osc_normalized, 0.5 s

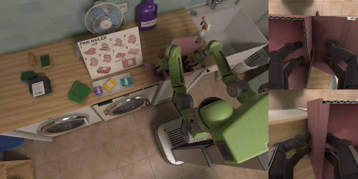R 513 -82 927, 9 43 -90, 3 90 43, 4, tips 18 -11 142, 18 9 142, -18 9 142, -18 -11 144. L 519 148 983, 7 7 -99, 4 100 8, 47, tips 19 33 146, 18 -30 147, -18 -27 147, -18 29 147. Base. Camera 64 549 2021, 34 -14 -93, -34 -94 2

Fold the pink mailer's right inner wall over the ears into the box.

[0.000, 0.000, 0.000, 0.000, 0.000, 0.000, 1.00, 0.000, 0.000, 0.000, 0.000, 0.003, 0.007, 0.000, 0.000, 0.000, 0.000, 0.000, 0.000, -0.007, -0.154, 0.112, -0.196, 0.031, -0.391, -0.33, 0.000, 0.066, 0.009, 0.000, -0.077, 0.003, 0.000, -0.093, 0.001, 0.000, 0.079, -0.004, 0.000, 0.000, 0.000]
